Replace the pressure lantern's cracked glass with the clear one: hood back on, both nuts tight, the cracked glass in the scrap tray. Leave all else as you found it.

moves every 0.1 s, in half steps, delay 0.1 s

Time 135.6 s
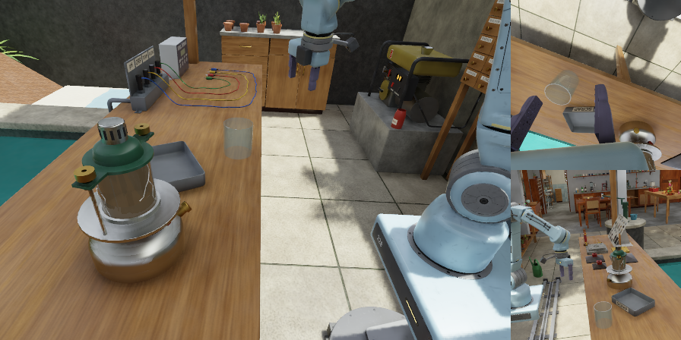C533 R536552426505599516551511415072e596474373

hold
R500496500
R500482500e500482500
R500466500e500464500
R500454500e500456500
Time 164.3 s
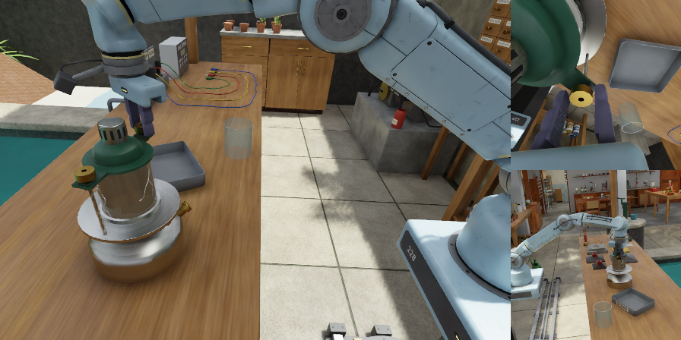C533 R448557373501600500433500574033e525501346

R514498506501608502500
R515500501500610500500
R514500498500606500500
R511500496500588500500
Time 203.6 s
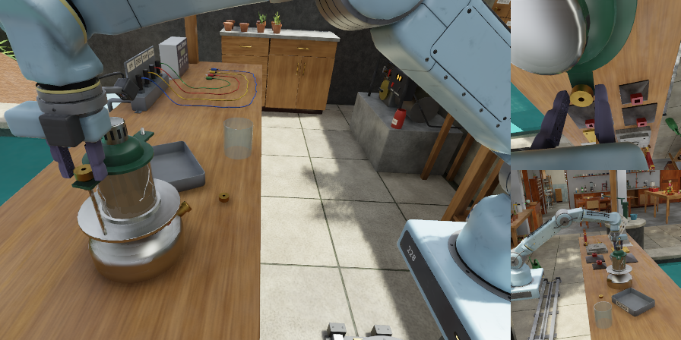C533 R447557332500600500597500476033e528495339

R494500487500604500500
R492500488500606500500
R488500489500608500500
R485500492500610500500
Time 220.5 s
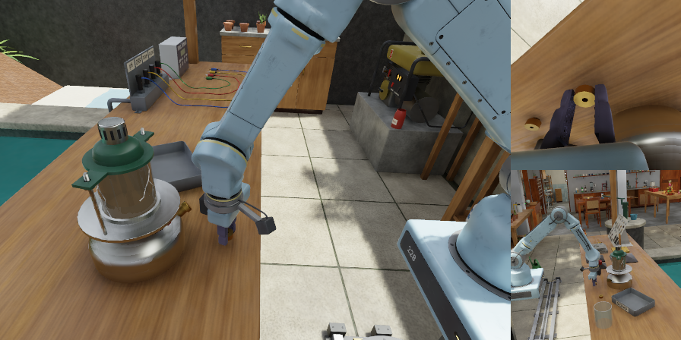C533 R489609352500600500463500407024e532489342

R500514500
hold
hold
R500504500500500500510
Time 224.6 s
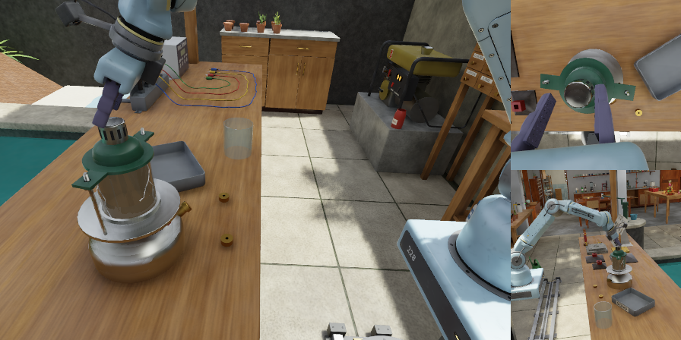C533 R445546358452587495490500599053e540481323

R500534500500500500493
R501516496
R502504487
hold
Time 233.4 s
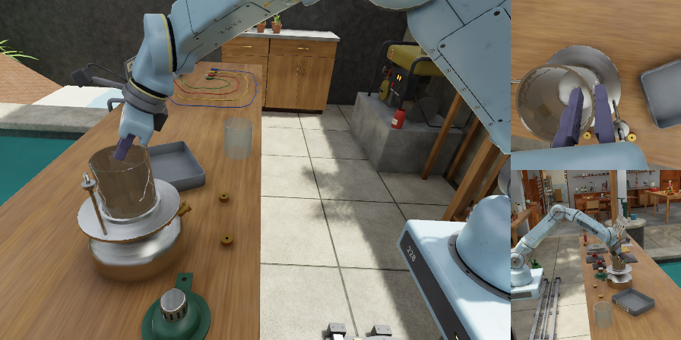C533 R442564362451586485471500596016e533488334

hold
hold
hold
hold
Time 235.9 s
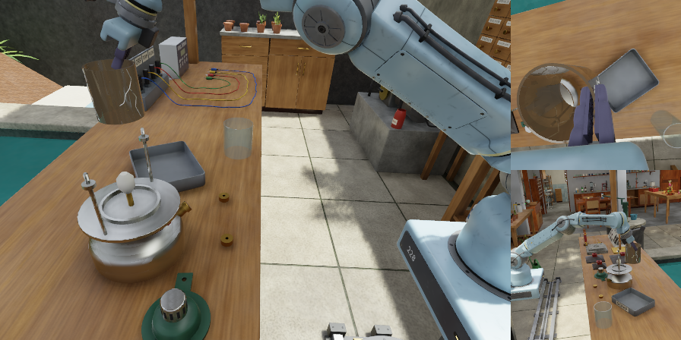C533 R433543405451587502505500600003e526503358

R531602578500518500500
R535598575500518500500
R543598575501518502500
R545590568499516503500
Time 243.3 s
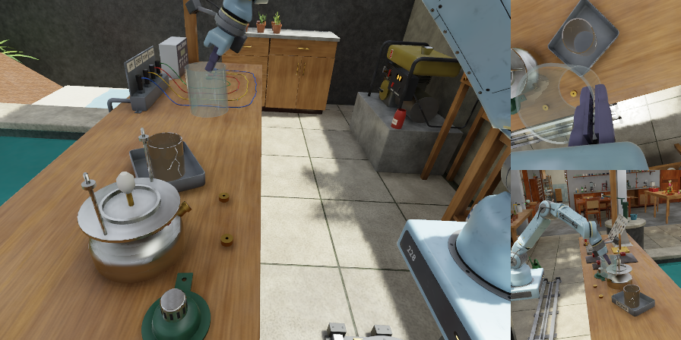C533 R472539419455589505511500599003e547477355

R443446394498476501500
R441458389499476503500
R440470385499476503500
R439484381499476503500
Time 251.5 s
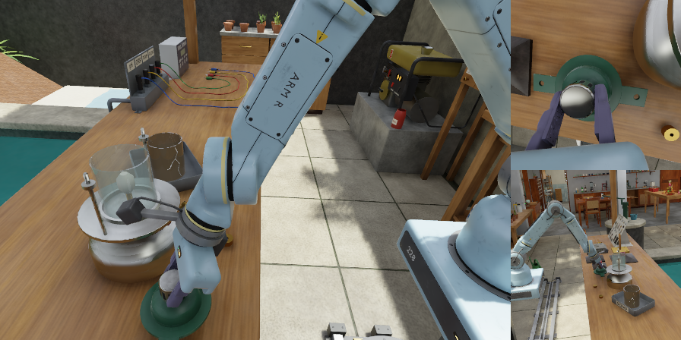C533 R471591319454588484467500594036e540480335

R506464513500504500500e526476471
R509456514e533472458
R514434529500506500500e547462456
R517412541500508500500
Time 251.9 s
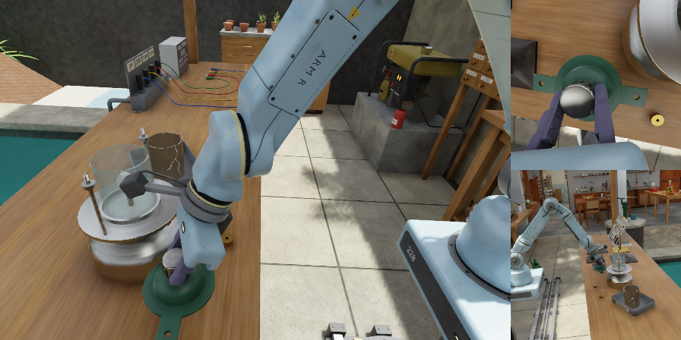C533 R473581324454588486470500595036e548473327

R517398545500508500500
R513394548500508500500e568458489
R510390558500510500500
R506396565500510500500
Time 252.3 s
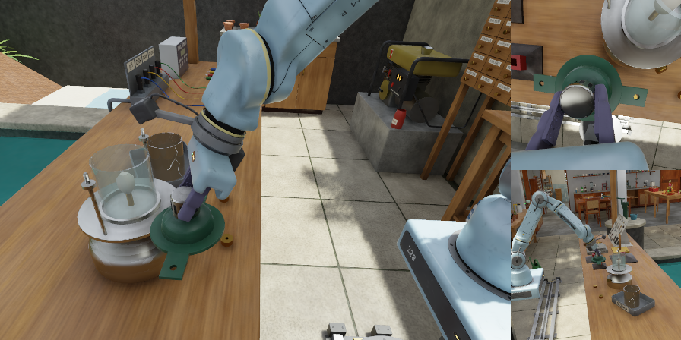C533 R477558335453588488476500597036e562464324

R492406572500508500500
R473418580500508500500
R444440575500510500500
R414460561501508502500
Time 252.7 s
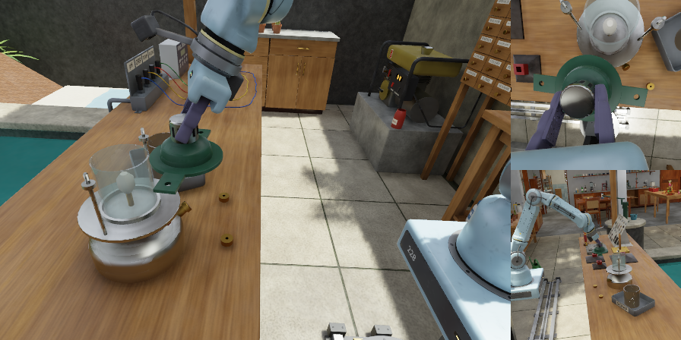C533 R471541351453588491483501599036e563463326

R396480537501508502500
R394494517501508502500
R413506503501506502500
R439514499501504502500
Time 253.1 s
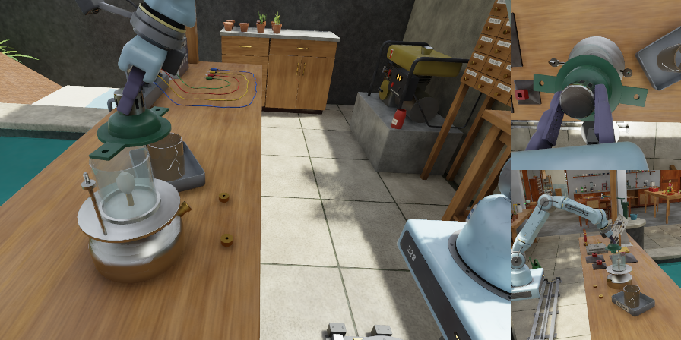C533 R450539356452588495489500599036e546475327

R468510498
hold
hold
hold
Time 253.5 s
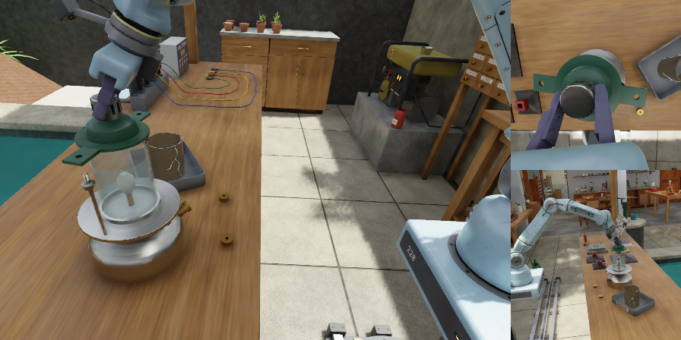C533 R445540356452587495490500599036e543478327

R500516500
R502530499
R500530500
R500522500
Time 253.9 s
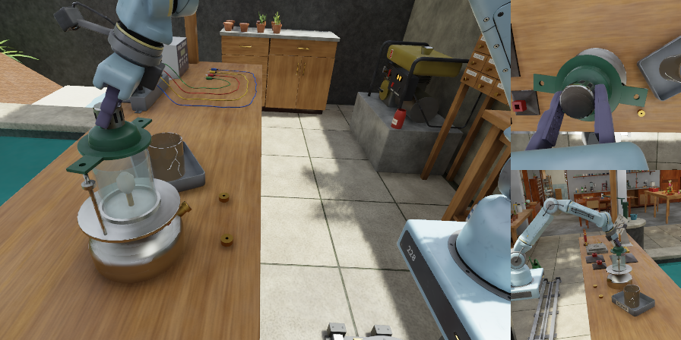C533 R445545356451587495489500599036e542478327

R502522499
R500524500
R500516500
hold
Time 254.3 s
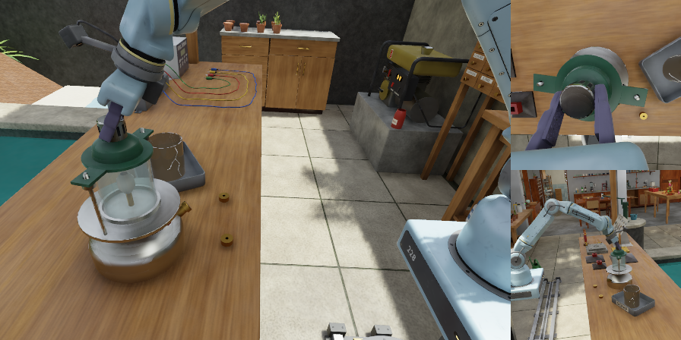C533 R445550356452587495489500599036e541479327

hold
hold
R500500500500500500515
hold
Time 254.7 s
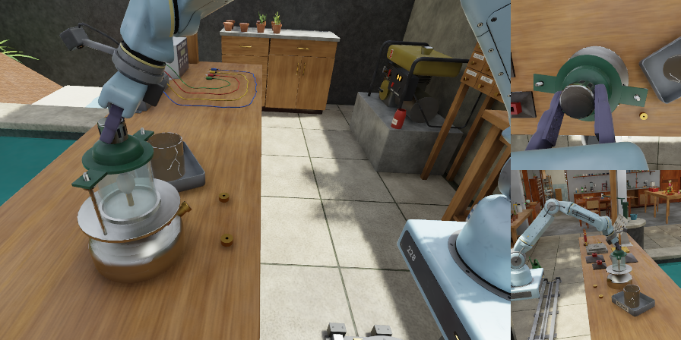C533 R445550356452587495489500599036e541479327

hold
hold
R500496500
R499480504
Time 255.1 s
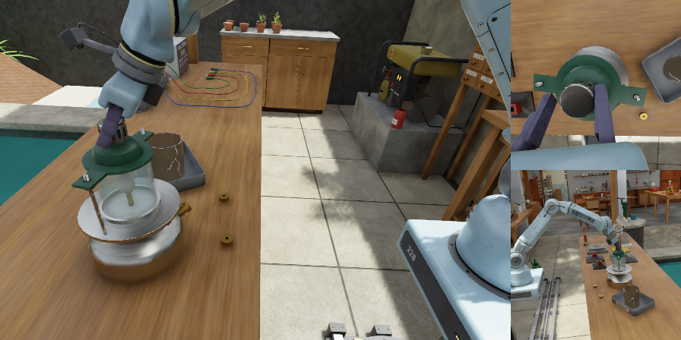C533 R446550356452587495489500599051e541479327

R501460510502496499500
R515442508515474495500
R532438502533448492494
R560470498548430493500
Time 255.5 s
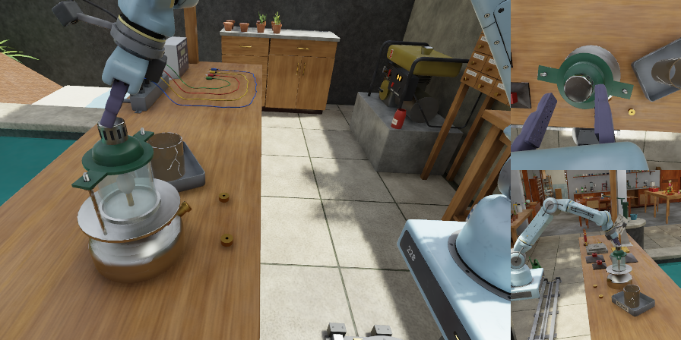C533 R449539357455589496470489595051e545475328

R581512497558418496490
R582550495559414500500
R571574492556414499496
R558592490549414490500
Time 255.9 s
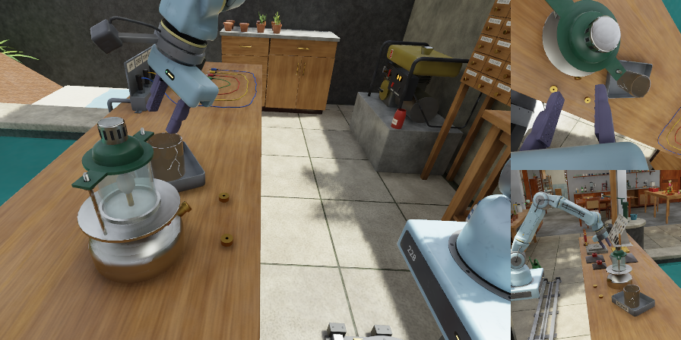C533 R465547356454589506423457547037e558466329

R551602488544410482500
R543606489536410474500
R539612485531410465500
R540610487523410461500
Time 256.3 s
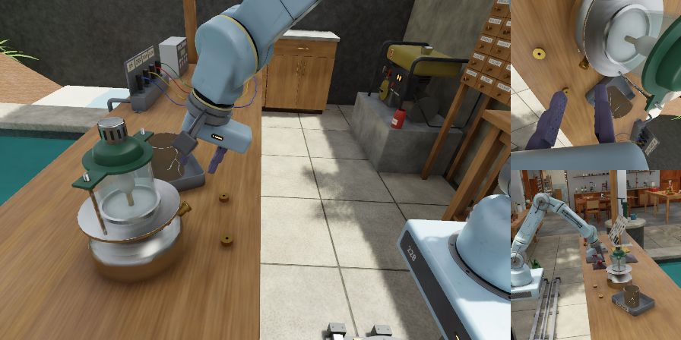C533 R475570353467594504408469474037e552470335

R544608486516410459497
R546604492511410463500
R546602492508412466500
R534580495503430476500e460544534
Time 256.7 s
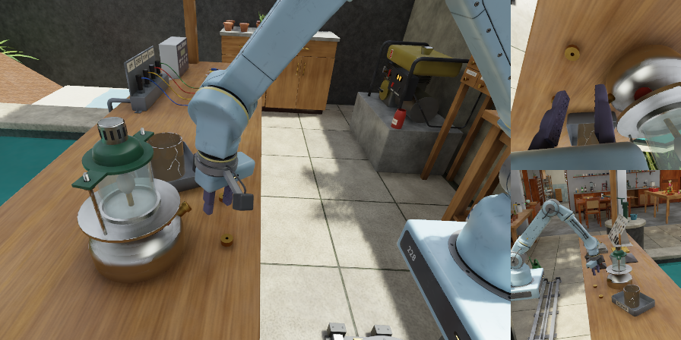C533 R485593351493600500441496419034e541480343

R525558494501448485500e471534526
R512530498502474493500
R504508499501492497500
hold
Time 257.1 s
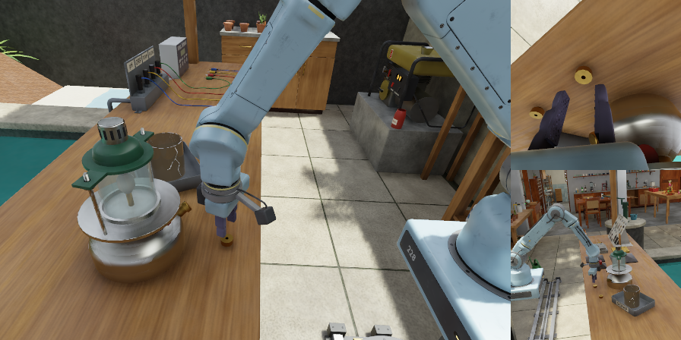C533 R488601350500600500463500407034e537484346

hold
R499524503
R499548503
R501554502500502500500
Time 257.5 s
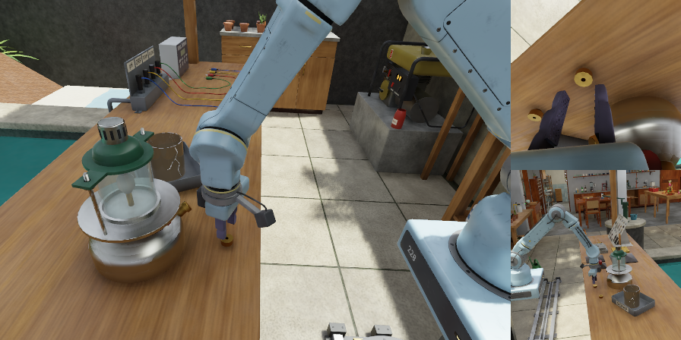C533 R488606351500600500463500407034e534488347

R501542502
R503524503
R502508508
hold
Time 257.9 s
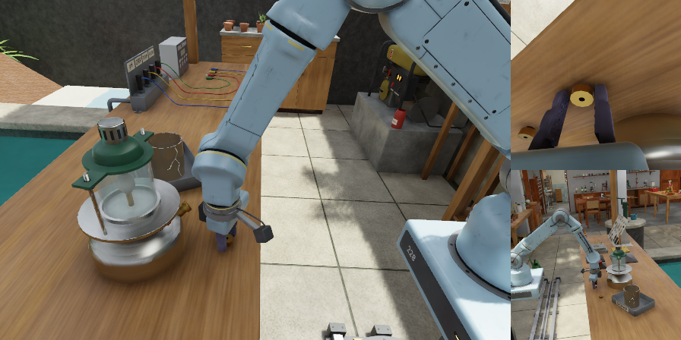C533 R489612352500600500462500407034e531491347

hold
R500500500500500500483
hold
hold
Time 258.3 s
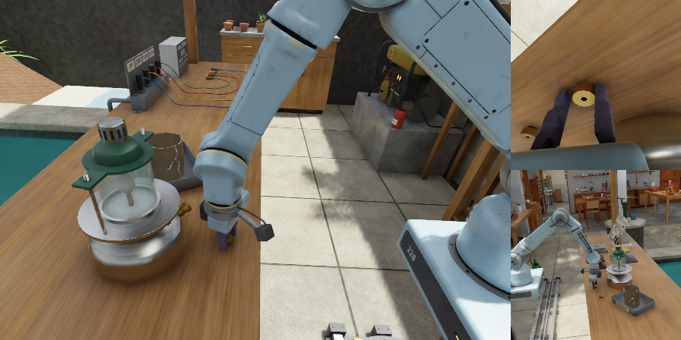C533 R489611352500600500462500408026e531491348

hold
hold
hold
R499500498500500500490
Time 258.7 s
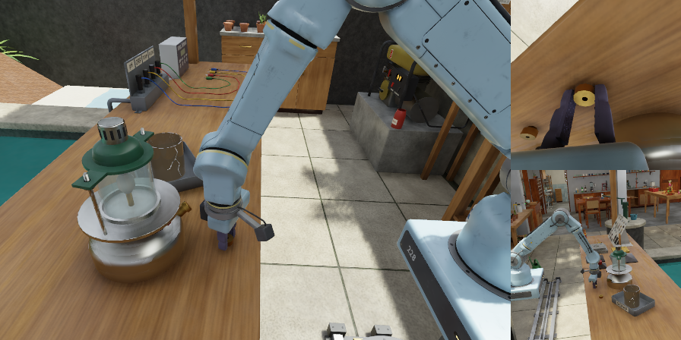C533 R489611352500600500462500408025e531491348

hold
R500500500
hold
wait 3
R499476498500488500500
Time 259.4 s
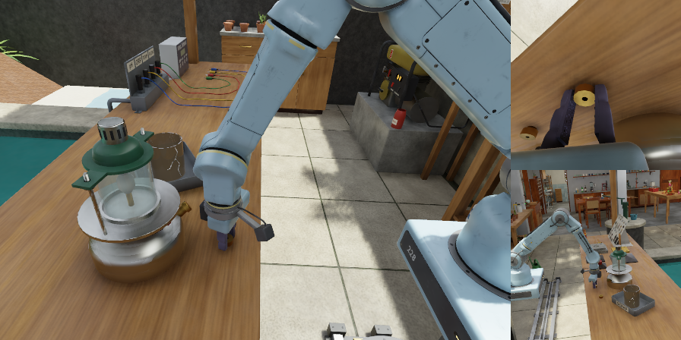C533 R489611352500600500462500408024e531491348

R500450494501474502500
R493426477502446506500
R485418459504422511500
R473416450509410522500
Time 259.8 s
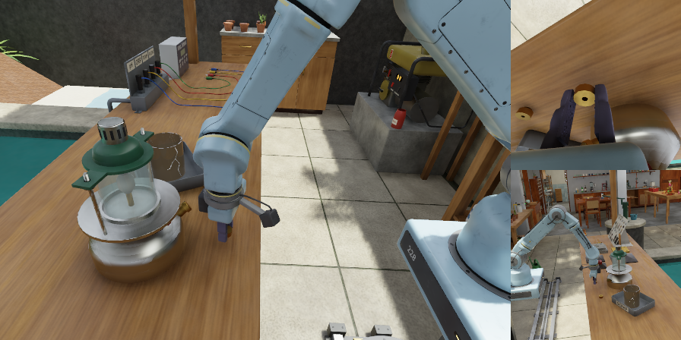C533 R488602350498600501483500401024e536485348

R466418448514408531500
R459420452517408532500
R455420458520408529500
R449418466526410528500
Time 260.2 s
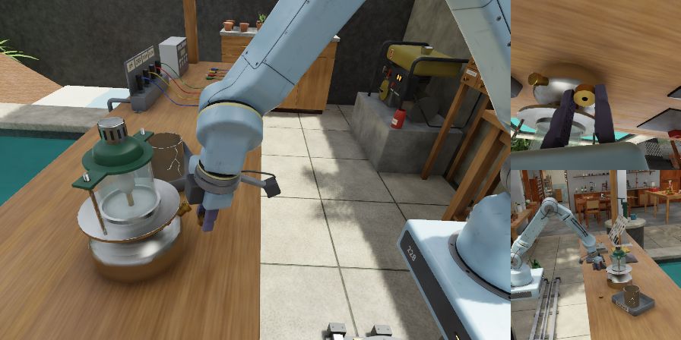C533 R480582338474597502556516418024e549473346

R445420471529412524500
R445424480530418514500
R446428490530424503500
R454440494524434490500
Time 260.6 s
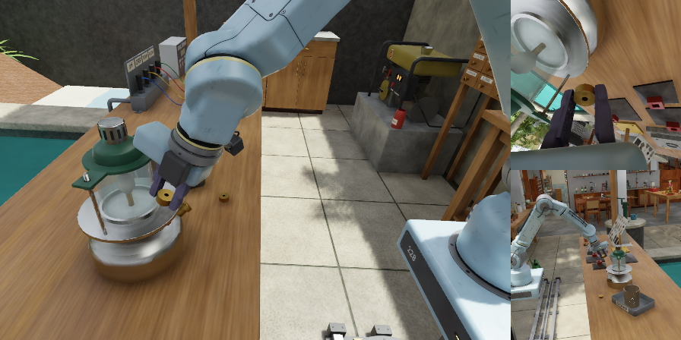C533 R468565332461592500588538473024e552471350

R461452498519446479500
R466462500514454472500
R466464500512456471500
R463468503510456472500
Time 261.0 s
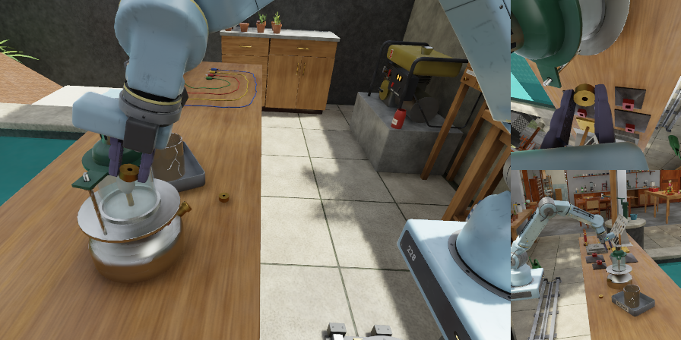C533 R460554332476597499596524516024e544479354

R462472506507458475500
R462474506505458475500
R463480508504456480500
R463498508504456486500
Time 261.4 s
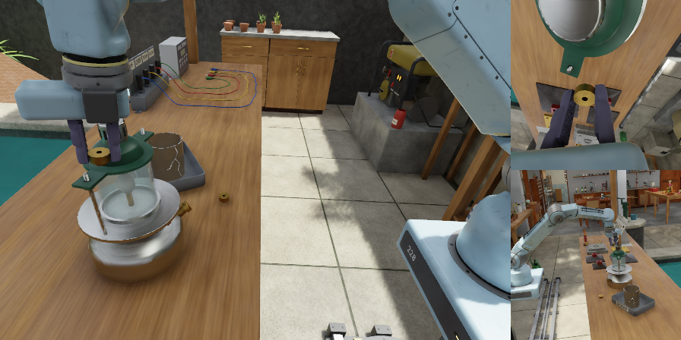C533 R452548333493600499590507542024e535488352

R471508507501466491500
R485506505501480496500
hold
hold
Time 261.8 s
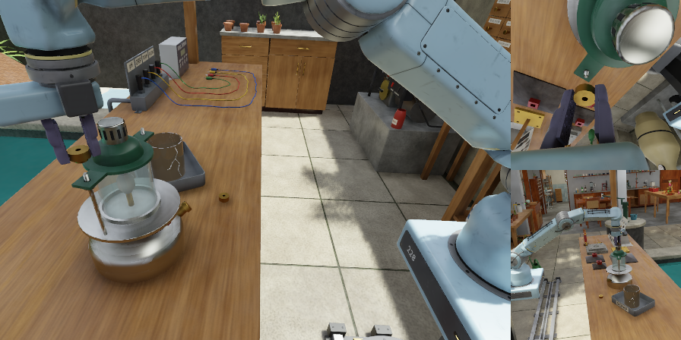C533 R446549335500600500577500563024e527498347

hold
R496516501
R496530501
R496532501
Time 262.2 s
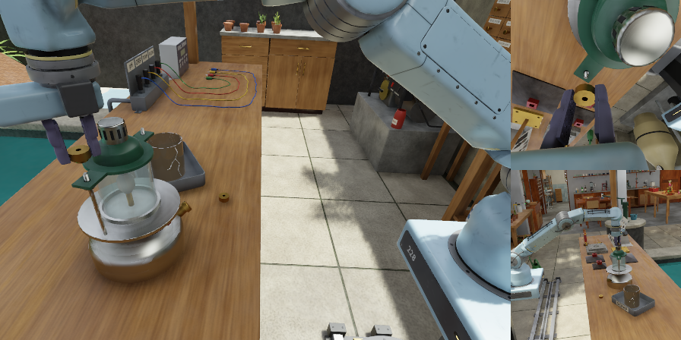C533 R446551335500600500577500563024e526499348

R498520501
R500516500
R500518500
R500512500
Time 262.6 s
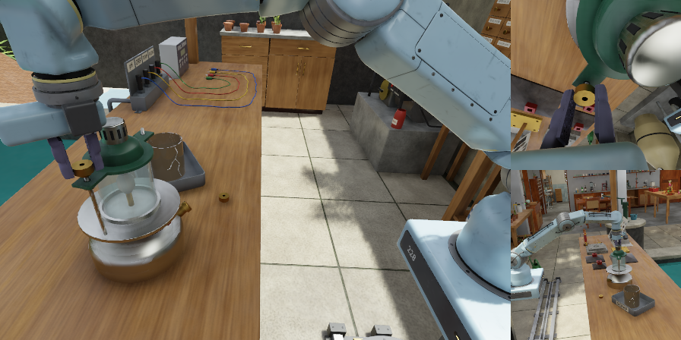C533 R446555335500600500577500563024e526500349

hold
hold
R501504497500526500500
R503504495500554500500
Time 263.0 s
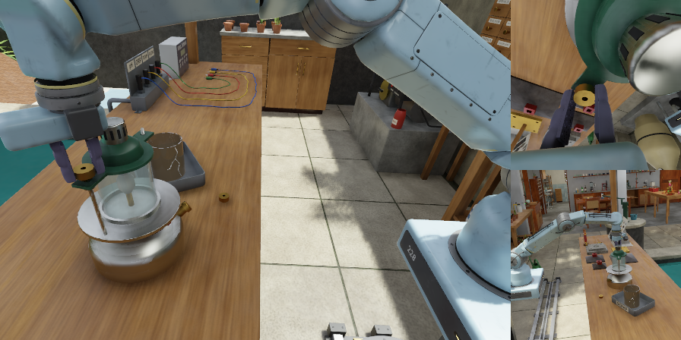C533 R446556335500600500582500558024e526500349

R502504493500576500500
R501504491500592500500
R499504490500602500500e501498489
R497504490500602500500
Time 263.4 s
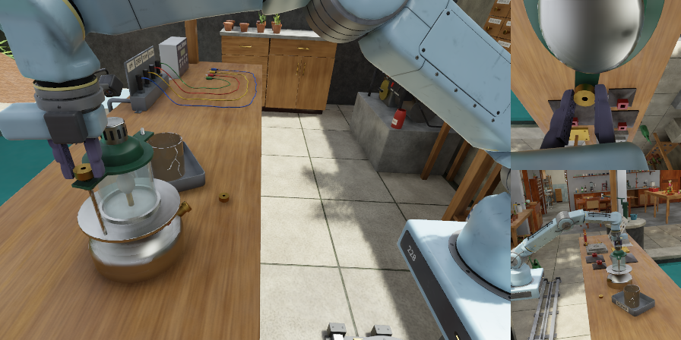C533 R446556333500600500600500507024e526498347

R495504491500604500500
R493504492500604500500
R491504492500606500500
R490504495500606500500
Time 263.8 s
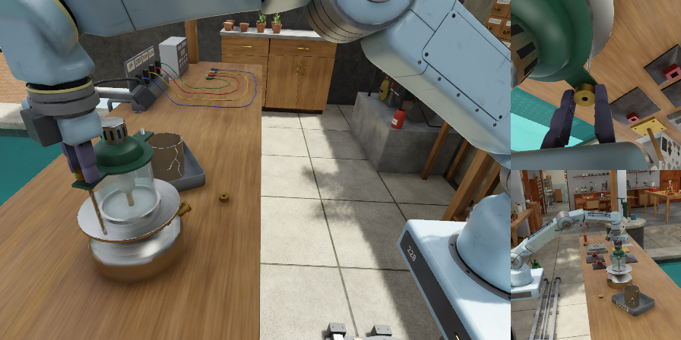C533 R445556331500600500570500428024e525498342

R489504497500608500500
R489504499500610500500
R488504502500610500500
R489504504500612500500
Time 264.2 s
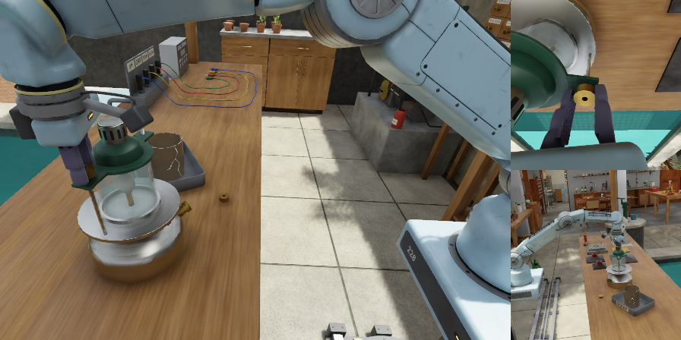C533 R443556330500600500496500400024e524500337

R489504506501612502500
R490504507500610500500
R492504509498612501500e492512496
R493504511498610501500
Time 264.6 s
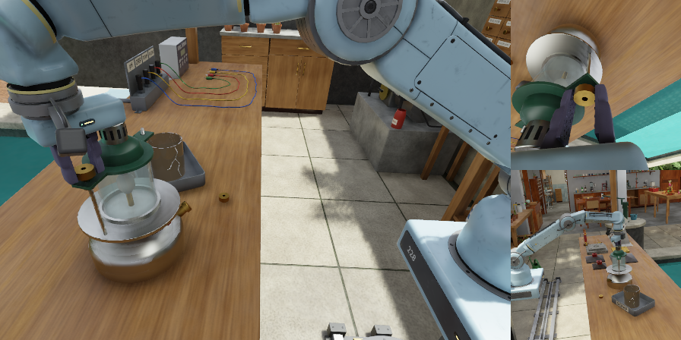C533 R441557331500600500424500435024e522503334

R495504512498612501500
R498504513500612500500
R500504513500608500500
R502504512498608501500
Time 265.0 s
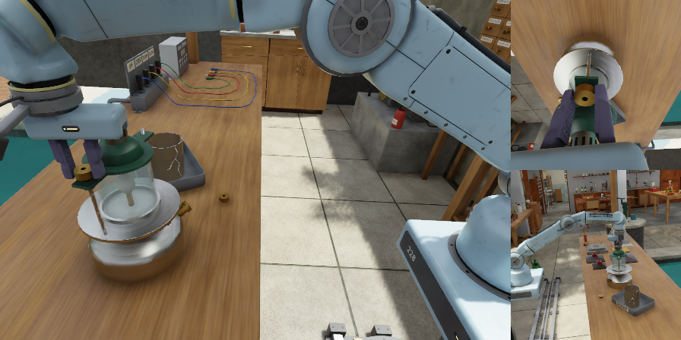C533 R440557334500600500401500512024e521505332

R504504511498606501500
R506504511500606500500
R507504508500606500500
R508504506501602502500
